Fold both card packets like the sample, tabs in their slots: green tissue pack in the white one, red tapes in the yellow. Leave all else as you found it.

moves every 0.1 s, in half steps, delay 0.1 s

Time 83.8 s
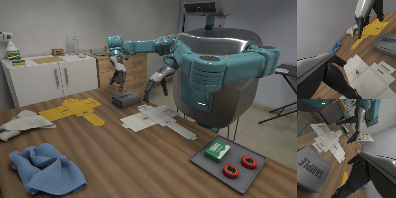C524 R463575453473594479554497416072t515488623i516606624m506544574e469544551 L511577432499600499578501563096t515512623i521394624m504394625e544534376

Re500468506
Re499472502
Re500476504
Re500476500
Re500476500
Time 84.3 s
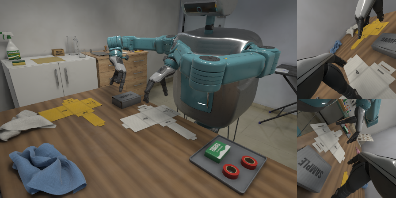C524 R463575453473594479554497416072t515488623i516606624m506544574e469536552 L511577432499600499578501563096t515512623i521394624m504394625e544534376

Re500476500
Re500476500
Re501476503
hold
hold
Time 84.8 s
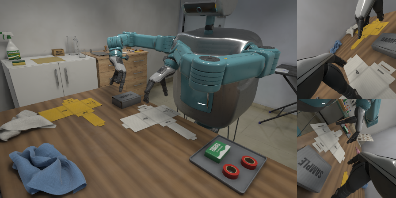C524 R462575453473594479554497416072t515488623i516606624m506544574e469530553 L511577432499600499578501563096t515512623i521394624m504394625e544535376

hold
hold
L500524500e500490500
L500550500e500478500
L498560499e499472502
L499560497e498478506
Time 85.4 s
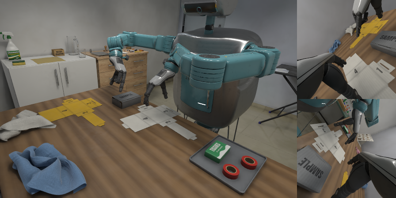C524 R463575453473594479554497416072t515488623i516606624m506544574e469529553 L511583432499600499578501563096t515512623i521394624m504394625e544532376

L499560497e496498505
L499558497
L498548499501500498500
L500534500
L502520501
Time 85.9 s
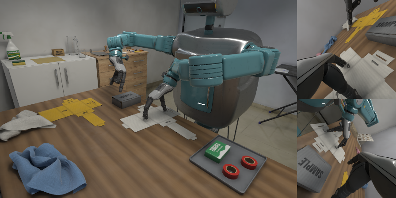C524 R462575453473594479554497416072t515488623i516606624m506544574e469529553 L511598431499600499578501563096t515512623i521394624m504394625e543533378

hold
hold
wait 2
Lm500500501
L498506495
L487506478501502496500
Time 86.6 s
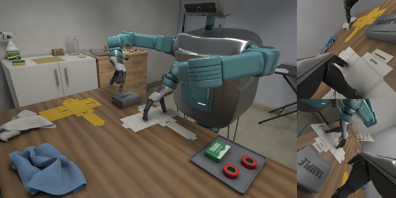C524 R463575453473594479554497416072t515488623i516606624m506544574e469529553 L511599431498600499578502563096t515512623i521394624m504393625e543534378

L473506459501504496500m500500501
L467508446503506499500m500498501e529488458
L466508444503506499500e531486459
L465508446501504496500
L465508446501504496500m499497500
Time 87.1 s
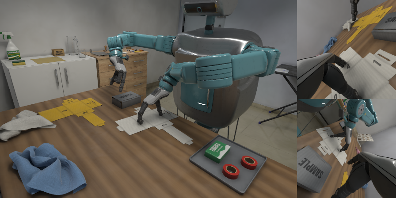C524 R463575453473594479554497416072t515488623i516606624m506544574e469529553 L505599422498600499580503560096t515513623i521394624m505396626e548532371

L466508444503504497500
L466508444503504497500m499496500
L466508444501506498500m498496500e525494475
L465508446501506498500t500499500m498496500e521494478
L466508444501504496500m498496500e521498480
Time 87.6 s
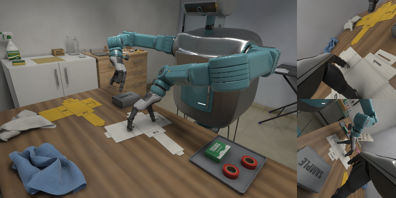C524 R463575453473594479554497416072t515488623i516606624m506544574e469529553 L496599409498600499583502556096t515513623i521394624m505395626e554530364

L467506446501504496500t499499500e517500485
L480502464m498496500
L493492484
L500468496
L498442499
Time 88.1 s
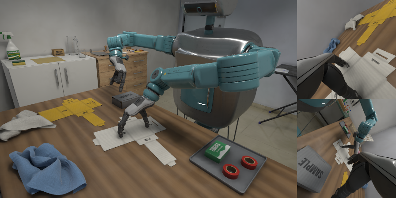C524 R463575453473594479554497416072t515488623i516606624m506544574e469529553 L490599399499600499585501553096t515512623i521394624m503391626e558529360

L500430500t500501500m501501499
L499434502e509458499
L500458500m501502500e506468500
hold
Lm501502500
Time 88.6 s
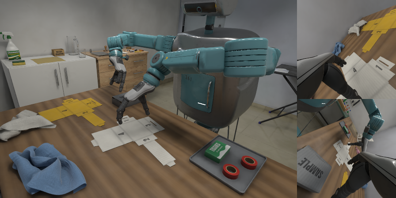C524 R463575453473594479554497416072t515488623i516606624m506544574e469529553 L489584399499600499585501553096t515513623i521394624m503392625e560520360

hold
hold
Lm500501500
Li498500500m499515500
Li496500500m500547485
Li495500499m501554465
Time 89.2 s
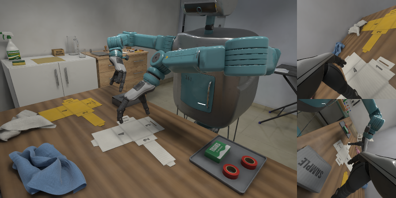C524 R463575453473594479554497416072t515488623i516606624m506544574e469529553 L490584399500600499585501553096t515513623i521394624m504398625e560520360

Lm502540454
Lm502516466
Lm501505484
Lm500501495
hold
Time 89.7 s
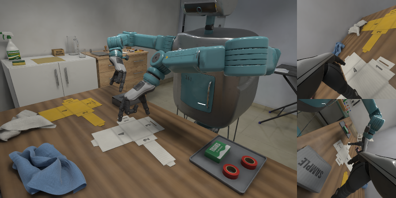C524 R463575453473594479554497416072t515488623i516606624m506544574e469529553 L490584399500600499585501553073t515513623i516394623m506456576e560520360

Lm500500499
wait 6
R503502475t500502501i500498501 L509494495509498506500t500498501i499508502
R505504450t500507501i500493501e474488456 L517488489517498511500t500492501i499512502
R508504436500498500500t500512501i500488501e470486441 L520488487522498515500t500489501
R507502438t500513501i500489500e473486438 L522488487522498515500t500493501i500506501
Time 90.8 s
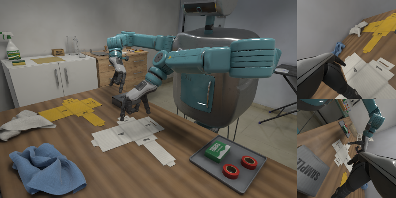C524 R463575448473594479554497416068t515490623i516602625m506544574e466528548 L491583398496600505584501554066t515509624i515402625m506456574e564520357

R506504440500498500500t500510501i500492498 L521488489523498513500t500494500
R504504439i500491490 L521486489523498513500i500504500
R507506438t500501497i500488482 L522490487520498514500t500491501i500509500m500500498
R507504438t500505493 L522490487520498514500t500498500i501500500m500500499
R506502440500498500500t500509485i500498492 L520488488523498513500t500501500i500496500m500500501
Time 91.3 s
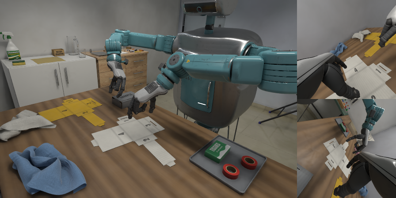C524 R465576432473594479555497417043t515504625i516581616m506544574e460526532 L496579396482595524583501556049t515498625i515411626m506456574e579525348

R506502440t501511490i500500501 L520488488523500513500t500504500i500494500m500500501
R506504440t500509499i501493498m500500498 L520488487520498514500t500504500i500496500
R506504440t499499498i500500499m500500501 L521490489518498514500
R506504440499498502500t499500496i500499498m500500501e498494439 L513494494512498507500
R507504438t500499494i499504501m500500501e500494440 L505498498506500502500
